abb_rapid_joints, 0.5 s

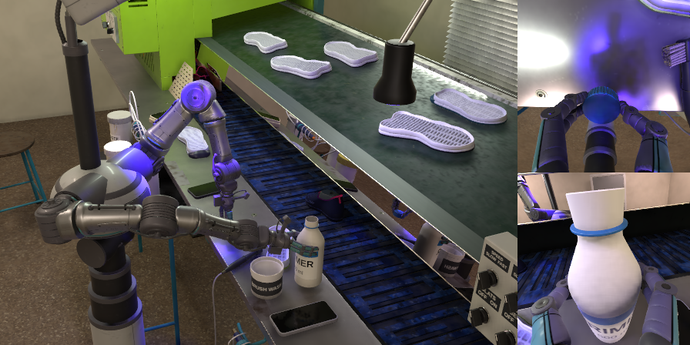R joints 101 -16 39 48 -4 14 56, 533 129 892, 77 57 -28, 60 -80 0, 61, tips 0 -35 96, 8 37 97, -8 37 97. L joints 150 19 -6 132 138 20 -23, 247 243 814, 0 0 -100, 67 -74 0, 29, tips 0 19 95, 8 -20 96, -8 -22 97. Torso joints 223. Camera 901 -1082 1721, -35 82 -45, 92 39 1
T_ROB_R: MoveAbsJ [100.7,-15.6,39.4,47.9,-3.7,14.2,55.7], vmax, fine, tool0;
T_ROB_R: g_MoveTo 60.8;
T_ROB_R: Set_thumb [0.0,-35.0,96.3];
T_ROB_R: Set_index [7.6,37.2,97.3];
T_ROB_R: Set_middle [-7.6,36.8,97.2];
T_ROB_L: MoveAbsJ [149.9,19.1,-6.4,132.1,138.3,19.9,-23.3], vmax, fine, tool0;
T_ROB_L: g_MoveTo 28.6;
T_ROB_L: Set_thumb [0.0,18.9,94.9];
T_ROB_L: Set_index [7.6,-20.5,96.4];
T_ROB_L: Set_middle [-7.6,-21.5,96.6];
Set_torso [223.4];

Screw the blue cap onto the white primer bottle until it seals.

T_ROB_R: MoveAbsJ [110.0,-15.4,40.2,57.3,-0.6,15.1,56.4], vmax, fine, tool0;
T_ROB_R: g_MoveTo 45.9;
T_ROB_R: Set_thumb [0.0,7.6,80.8];
T_ROB_R: Set_index [7.6,-0.9,88.3];
T_ROB_R: Set_middle [-7.6,-2.3,87.3];
T_ROB_L: MoveAbsJ [160.5,28.1,2.5,114.5,143.9,51.0,27.6], vmax, fine, tool0;
T_ROB_L: g_MoveTo 13.7;
T_ROB_L: Set_thumb [0.0,-16.3,69.6];
T_ROB_L: Set_index [7.6,11.6,80.4];
T_ROB_L: Set_middle [-7.6,12.6,79.6];
